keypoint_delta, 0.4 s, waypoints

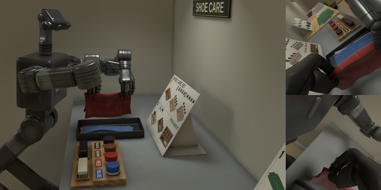R -271 436 1662, 0 100 3, -16 -3 99, 0, tips 14 39 124, 21 54 126, 4 55 126, -12 49 122, -28 50 109. L -99 446 1688, 0 100 -2, -16 2 99, 1, tips 15 -39 124, 21 -55 126, 4 -55 125, -13 -50 122, -27 -52 110. Base. Camera 602, 0 25 97, 100 0 0

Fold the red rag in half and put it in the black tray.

R496517466499501500499501500t501502500i500499500m500500500r500500500l500501500 L495517467501500496500500505t500499500i500501499m500501499r500500500l500500500 B500500500
